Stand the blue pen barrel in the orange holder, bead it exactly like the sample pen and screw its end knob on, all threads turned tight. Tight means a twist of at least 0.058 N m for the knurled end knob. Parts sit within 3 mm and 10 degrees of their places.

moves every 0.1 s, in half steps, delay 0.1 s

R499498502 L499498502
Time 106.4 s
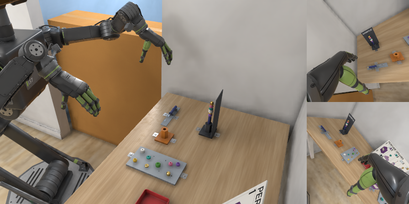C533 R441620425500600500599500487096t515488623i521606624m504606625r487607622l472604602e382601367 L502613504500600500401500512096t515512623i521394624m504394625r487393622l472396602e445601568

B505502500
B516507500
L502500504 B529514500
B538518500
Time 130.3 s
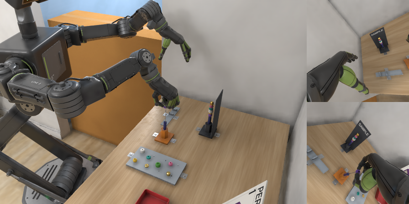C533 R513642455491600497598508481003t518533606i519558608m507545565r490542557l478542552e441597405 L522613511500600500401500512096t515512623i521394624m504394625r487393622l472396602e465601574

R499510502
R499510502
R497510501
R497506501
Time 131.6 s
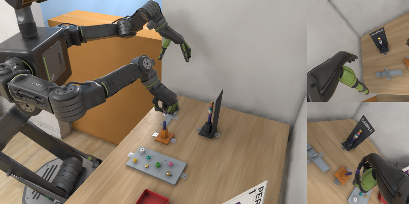C533 R512649455491600497598508481003t518533606i519558608m507545565r490542557l478542552e441600405 L522613511500600500401500512096t515512623i521394624m504394625r487393622l472396602e465601574

R497542501
R499530502
R497520501
R497508501
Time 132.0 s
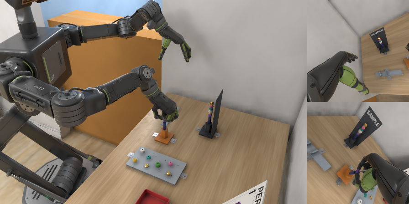C533 R512658455491600497598508481003t518533606i519558608m507545565r490542557l478542552e441605404 L522613511500600500401500512096t515512623i521394624m504394625r487393622l472396602e465601574

hold
hold
hold
hold
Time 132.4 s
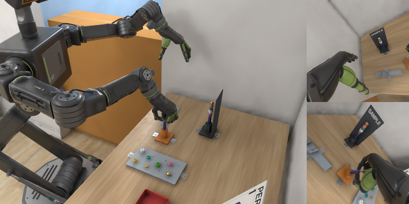C533 R512659455491600497598508481003t518533606i519558608m507545565r490542557l478542552e441605404 L522613511500600500401500512096t515512623i521394624m504394625r487393622l472396602e465601574

R497500501
Rt499502499i500495497
R498500499
hold
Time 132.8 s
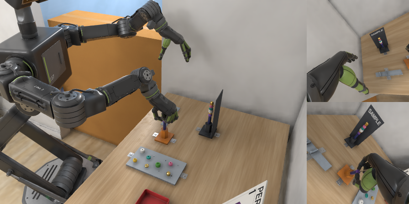C533 R512659455491600497598508481003t518533606i519558608m507545565r490542557l478542552e441605404 L522613511500600500401500512096t515512623i521394624m504394625r487393622l472396602e465601574

hold
hold
Rt500501500i501498499
R498498499t501500500i500499500
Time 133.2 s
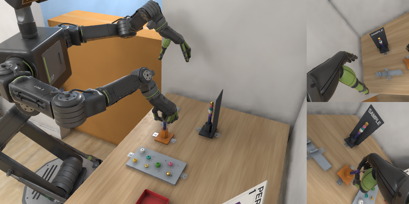C533 R512660455491600497598508481003t518533606i518558607m507545565r490542557l478542552e441605404 L522613511500600500401500512096t515512623i521394624m504394625r487393622l472396602e465601574

R497496491t500498500i500502500
R493496478t500495501i499504500
R489496459501506498500t499493501i499508500m500499502r500500502l500500501
R488494443501516498500t499495500m500499505l501498503
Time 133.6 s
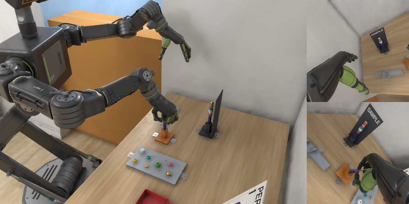C533 R512659452491600497598508481006t518531606i518560607m507545565r490542557l478542552e440605403 L522613511500600500401500512096t515512623i521394624m504394625r487393622l472396602e465601574

R483496433501530496500t499498499m500499507r500498506l500499503
R477500431499540494500t500501499i500501500m500500506l501497504
R472508432499546494500m500500505r500499505
R465514435501548496500r500500502l501499504
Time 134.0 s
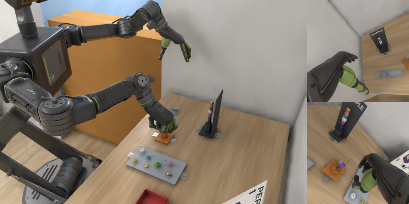C533 R508659439493600499592506461014t517527606i517567608m507544571r490540563l478540556e434605395 L522613511500600500401500512096t515512623i521394624m504394625r487393622l472396602e465601574

R461518437501550496500r500500502l500500502
R461518437499550494500
R463520438498548496500l500500501
R465524442499546497500
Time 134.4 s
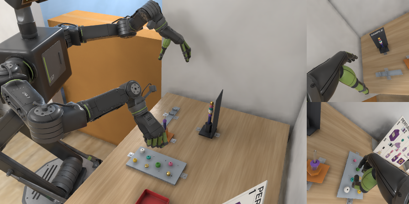C533 R501663425498600501572502431013t517528606i517567608m507544574r490540565l479539559e428608389 L522613511500600500401500512096t515512623i521394624m504394625r487393622l472396602e465601574

R471532454499536497500
R480540469499524497500
R489536485500512500500
R495526497
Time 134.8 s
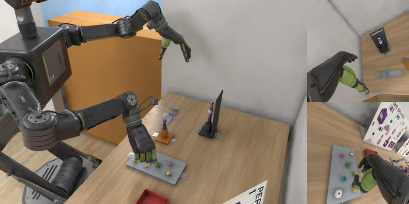C533 R495670415500600501551501414012t518528606i517567608m507544574r490540566l479539560e424611386 L522613511500600500401500512096t515512623i521394624m504394625r487393622l472396602e465601574

R497512501
hold
hold
hold
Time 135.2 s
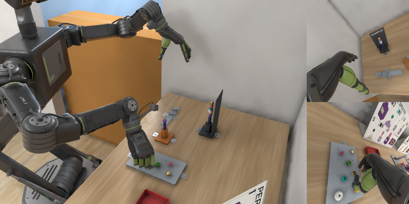C533 R494674414500600501550501413012t518528606i517567608m507544574r490540566l479539560e424613387 L522613511500600500401500512096t515512623i521394624m504394625r487393622l472396602e465601574

hold
hold
hold
R501496503
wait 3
R498500503
R498504503498500499500
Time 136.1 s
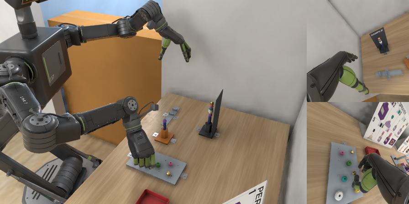C533 R494674414500600501550501413012t518528606i517567608m507544574r490540566l479539560e424613387 L522613511500600500401500512096t515512623i521394624m504394625r487393622l472396602e465601574

R498508503497500498500
R498510503
R499510502
R499510502
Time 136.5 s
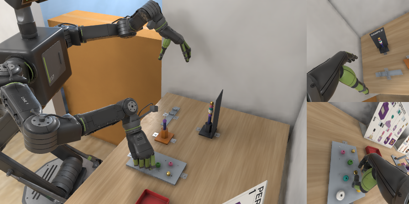C533 R494676414501600500550500413012t518528606i517567608m507544574r490540566l479539560e425614387 L522613511500600500401500512096t515512623i521394624m504394625r487393622l472396602e465601574

R499508502
R499508502
R497508501
R497510501
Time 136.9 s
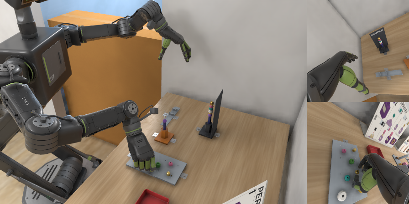C533 R494679414501600500550500413012t518528606i517567608m507544574r490540566l479539560e425615388 L522613511500600500401500512096t515512623i521394624m504394625r487393622l472396602e465601574

R499508502
R499496502
hold
hold
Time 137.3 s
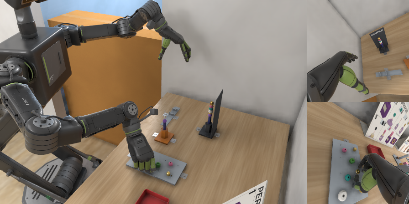C533 R494679414501600500550500413012t517528606i517567607m507544574r490540566l479539560e425615388 L522613511500600500401500512096t515512623i521394624m504394625r487393622l472396602e465601574

hold
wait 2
Rt500504500i500496500
Rt500505500i500495500
hold
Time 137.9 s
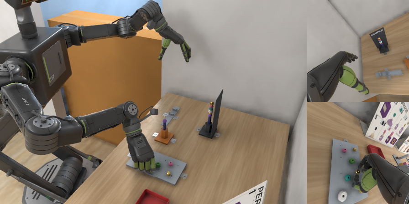C533 R494679414501600500550500413010t517529606i518565608m507544574r490540566l479539560e425615388 L522613511500600500401500512096t515512623i521394624m504394625r487393622l472396602e465601574

Ri501495500
Ri501495500
Rt500501500i501495500
Rt500502500i500495500
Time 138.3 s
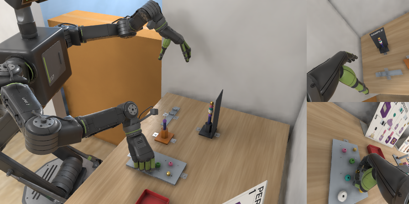C533 R494679414501600500550500413004t517533606i519559608m507544574r490540566l479539560e425615388 L522613511500600500401500512096t515512623i521394624m504394625r487393622l472396602e465601574

R499500502t500499500i500499500
Rt500502499i500497498m500500498r500500499l500501498
Rt501503498m500500497r500500497l501500497
Rt501504498i501496498m500500497l501500497
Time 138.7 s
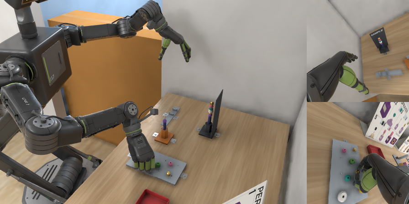C533 R494679414501600500550499413003t517533606i518558608m507544573r490540565l479539559e425615388 L522613511500600500401500512096t515512623i521394624m504394625r487393622l472396602e465601574

Rm500500497r500500497l501500497
Rt500503499m500500497r500500497
Rm500500497l500500498
Rm500500497r500500497l500501498
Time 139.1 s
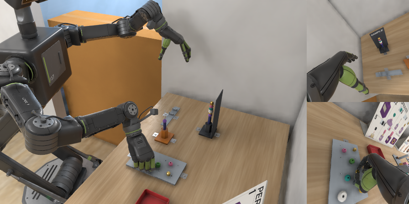C533 R494679414501600500550499413002t518534606i519558608m507544569r491540561l479539555e425615388 L522613511500600500401500512096t515512623i521394624m504394625r487393622l472396602e465601574

R498498503
R498488503m500500497r499501498l500501498
R498474503
R502458508500496500500i501495497m500501498l500501499
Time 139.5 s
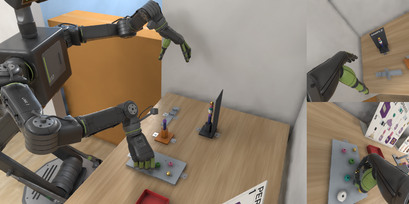C533 R494678414501600500550500413002t518534606i519558608m507544566r490540559l479540553e425615387 L522613511500600500401500512096t515512623i521394624m504394625r487393622l472396602e465601574

R504446515500488500500r500501499
R512434532498476499500
R519426550500466500500r500501499
R524420560499458502500
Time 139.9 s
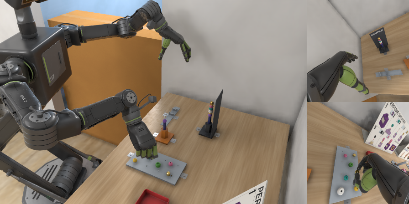C533 R496666419501600500560499420003t518534606i519558608m507545564r490541558l479541552e425610387 L522613511500600500401500512096t515512623i521394624m504394625r487393622l472396602e465601574

R525414563499454502500
R525410566500452500500
R525412566500454500500
R527424570500454500500
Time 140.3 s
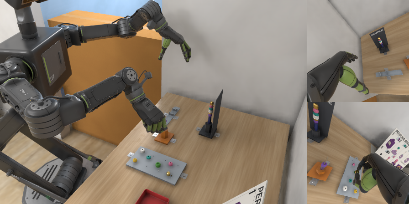C533 R502648433500600500583500445003t518534606i519558608m507545564r490542557l479541552e429603390 L522613511500600500401500512096t515512623i521394624m504394625r487393622l472396602e465601574

R529440574500454500500
R529468574501460498500
R527492570501466498500
R520502555500478500500
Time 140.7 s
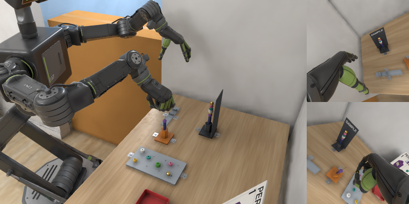C533 R509639448500600500596500474003t518534606i519558608m507545564r490542557l479541552e434597396 L522613511500600500401500512096t515512623i521394624m504394625r487393622l472396602e465601574

R513502538
R504500519501498498500
hold
R498498499
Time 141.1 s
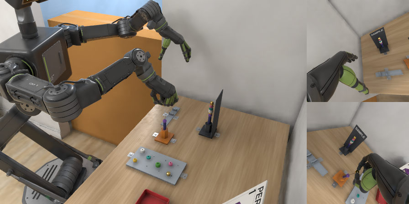C533 R512639455500600500598500481003t518534606i519558608m507545564r490542557l479541552e438598401 L522613511500600500401500512096t515512623i521394624m504394625r487393622l472396602e465601574

hold
hold
hold
R499500502
R500504500
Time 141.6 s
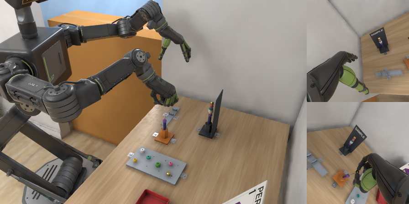C533 R512639455500600500598500481003t518534606i519558608m507545564r490542557l479541552e438598401 L522613511500600500401500512096t515512623i521394624m504394625r487393622l472396602e465601574

R500508500
R501508498
R501508498
R499508497
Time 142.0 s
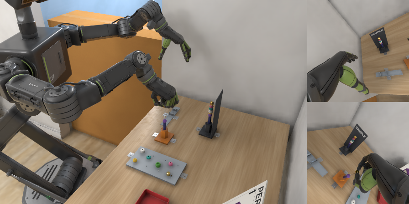C533 R513641454500600500598500481003t518534606i519558608m507545564r490542557l479541552e438599401 L522613511500600500401500512096t515512623i521394624m504394625r487393622l472396602e465601574

R498510499
R497510501
R499508502
R499508502
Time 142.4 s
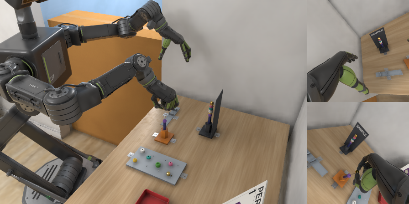C533 R513644454500600500598500481003t518534606i519558608m507545564r490542557l479541552e438600401 L522613511500600500401500512096t515512623i521394624m504394625r487393622l472396602e465601574

R497510501
R497510501
hold
hold
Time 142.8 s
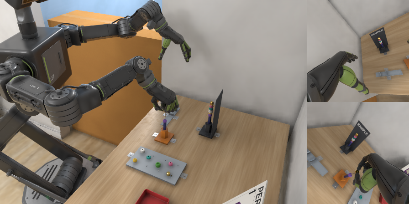C533 R513646454500600500598500481003t518534606i519558608m507545564r490542557l479541552e438601401 L522613511500600500401500512096t515512623i521394624m504394625r487393622l472396602e465601574

hold
R498506503
R498518503
R498532503
R499540502
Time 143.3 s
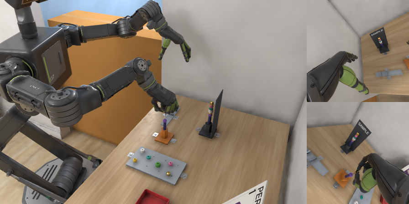C533 R513648454500600500598500480003t518534606i519558608m507545564r490542557l479541552e438602401 L522613511500600500401500512096t515512623i521394624m504394625r487393622l472396602e465601574

R497536501
R497524501
R497510501
R499502502
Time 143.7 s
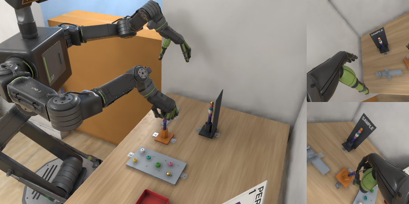C533 R513656455500600500598500480003t518534606i519558608m507545564r490542557l479541552e438606401 L522613511500600500401500512096t515512623i521394624m504394625r487393622l472396602e465601574

hold
hold
hold
hold
hold
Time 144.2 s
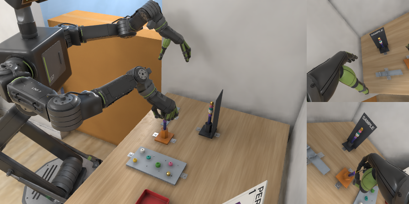C533 R513656455500600500598500480003t518534606i519558608m507545564r490542557l479541552e439606401 L522613511500600500401500512096t515512623i521394624m504394625r487393622l472396602e465601574

hold
R497498501i500496499
R497498498t500501499i500498499
R496498488t500499500i500501500
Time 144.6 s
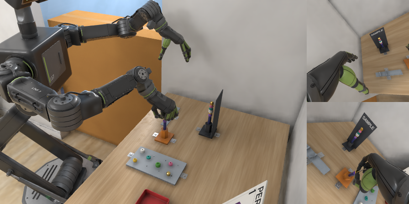C533 R513656455500600500598500481003t518534606i519558608m507545564r490542557l479541552e439606401 L522613511500600500401500512096t515512623i521394624m504394625r487393622l472396602e465601574

R494496474t500497500i500503500
R489496449t500495500i500505500
R483498433t499489501i499512500m500499503r500500502l500499502
R469506432m500499506r500498503l500500503
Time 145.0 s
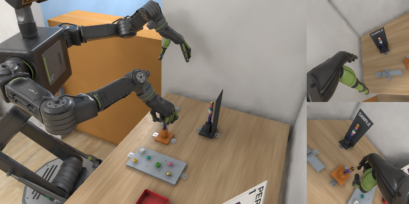C533 R511656447500600500598499480008t518530606i519562608m507545564r490542557l478541552e435606397 L522613511500600500401500512096t515512623i521394624m504394625r487393622l472396602e465601574

R454518444502502501500i499508500m500499507r500499506l500499503
R434532455i499503500m500500506
R422542466r500500504l500500502
R429552476500502500500m500500502l500500502
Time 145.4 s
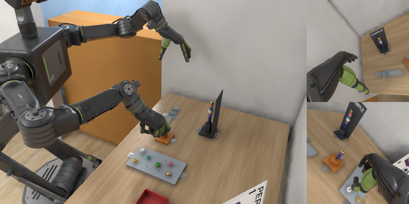C533 R500661435500600500598500479020t517522607i517571608m507543572r490540563l478540556e424608386 L522613511500600500401500512096t515512623i521394624m504394625r487393622l472396602e465601574

R446558483r500500502
R470550491m500500501l500500502
R489532498r500500501
R499514502l501500501
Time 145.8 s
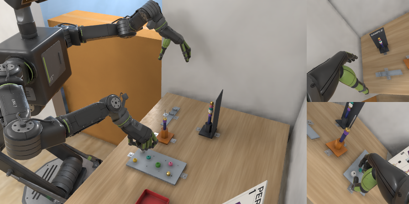C533 R490672432500600500598500479021t517522607i517571608m507543574r490540565l478540558e416613381 L522613511500600500401500512096t515512623i521394624m504394625r487393622l472396602e465601574

hold
Rl501499501
R497498501
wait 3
R499510502t500502499i500498499
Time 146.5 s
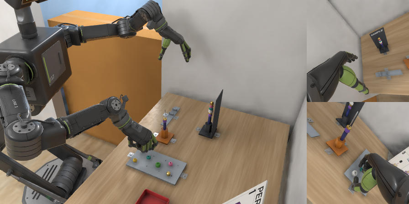C533 R490674432500600500598500479021t517522607i517571608m507544574r490540566l479539559e416614381 L522613511500600500401500512096t515512623i521394624m504394625r487393622l472396602e465601574

R499524502497500501500t500505499i500496499m500500498r500500498l500500498
R499526502t500502500i500499500m499500500r500500501l500499500
R499516502t500503499i500498499m500500499r500500499l500500499
Rt500499500i500500501m500500501r500500501l500500501
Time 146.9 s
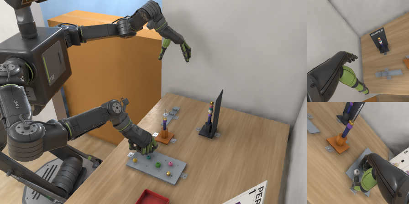C533 R490678432500600499598500479016t517525606i517569607m506544573r490540565l479539558e416615381 L522613511500600500401500512096t515512623i521394624m504394625r487393622l472396602e465601574

R497500501t500501499i500497499m500500499r500500499l500501499
Rt500498501i500501501m500500501r500500501l500500501
R499498502t500500501i500500501
Rt500504501i500496501
hold
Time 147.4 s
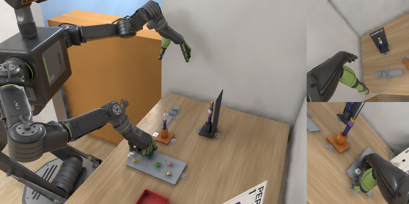C533 R490679432500600499598500479016t517525606i517569608m506544574r490540566l478539559e416616381 L522613511500600500401500512096t515512623i521394624m504394625r487393622l472396602e465601574

Rt501505500i501495500
Ri501495500
Rt500502500i500495500
Rt500502500i501495500
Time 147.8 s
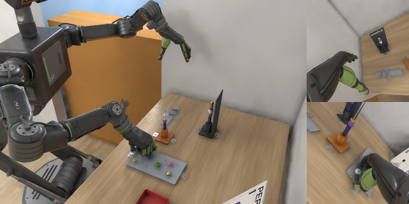C533 R490679432500600499598500479008t518530607i518563608m506544574r490540566l478539559e416616381 L522613511500600500401500512096t515512623i521394624m504394625r487393622l472396602e465601574

Rt500499499i500499499
Rt500501498i500497498m500500499r500500498l501500499
R499496502t500502498i500497498m500500497r500500497l501500497
R499486502t501504498i501496498
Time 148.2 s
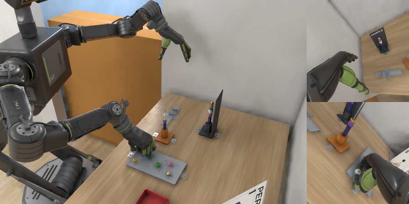C533 R490679432500600499598500479007t518530606i518560608m506544574r490540566l478539559e416616381 L522613511500600500401500512096t515512623i521394624m504394625r487393622l472396602e465601574

R499474502m500500497r500500497l501500497
R501462503t500503499m500500497r500500497l501500498
R503450507m500500497l500500498
R513434516i500495498m500500497r500500497l500500498e515468506
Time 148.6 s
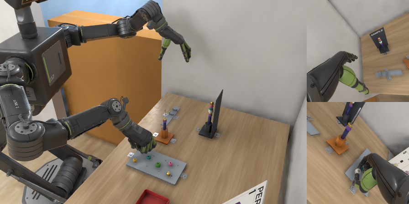C533 R491675432500600499598500479005t519532606i518560608m506544570r490540562l479539556e416614381 L522613511500600500401500512096t515512623i521394624m504394625r487393622l472396602e465601574

R521422526
R526412530i501495498m500500497r500501498l500501498
R526408533500498500500
R528406534
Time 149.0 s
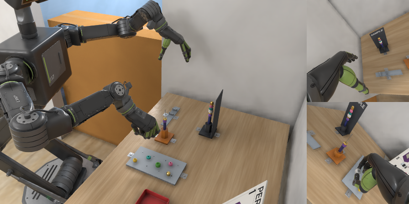C533 R495659436500600499598500479005t518532606i518560608m507544567r490540559l479539554e421607384 L522613511500600500401500512096t515512623i521394624m504394625r487393622l472396602e465601574

R529408532500498500500m500501499r499501499l500501499
R533426537
R538450543
R544478549r500501499
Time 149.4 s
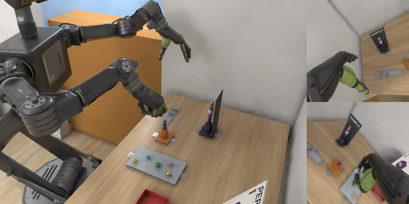C533 R502641443500600500598500480005t518532606i518560608m507544565r490541558l478541552e428599390 L522613511500600500401500512096t515512623i521394624m504394625r487393622l472396602e465601574

R545498551
R535504541
R522502525501498498500
R508500510
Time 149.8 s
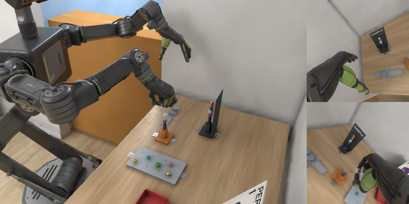C533 R511639453499600500598501480005t518532606i518560608m507545565r490542557l478541552e437598400 L522613511500600500401500512096t515512623i521394624m504394625r487393622l472396602e465601574

hold
hold
hold
hold
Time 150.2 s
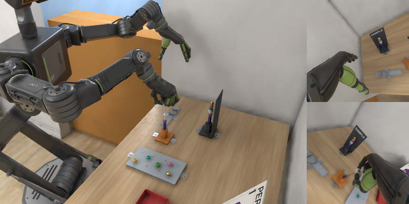C533 R512639454500600500598500481005t518532606i518560608m507545565r490542557l478541552e438598401 L522613511500600500401500512096t515512623i521394624m504394625r487393622l472396602e465601574

R497500501
R497504501
R498508499
R497510498
R496510499
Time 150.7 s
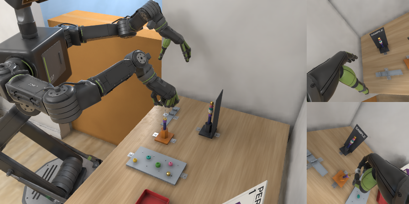C533 R512641454500600500598500481005t518532606i518560608m507545565r490542557l478541552e438599401 L522613511500600500401500512096t515512623i521394624m504394625r487393622l472396602e465601574

R497508501
R497508501
R498508499
R498510499
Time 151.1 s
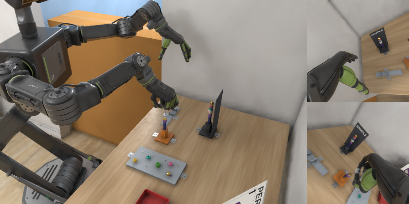C533 R512643454500600500598500481005t518532606i518560608m507545565r490542557l478541552e438600401 L522613511500600500401500512096t515512623i521394624m504394625r487393622l472396602e465601574

R499510502
R499510502
R499508502
R497504501
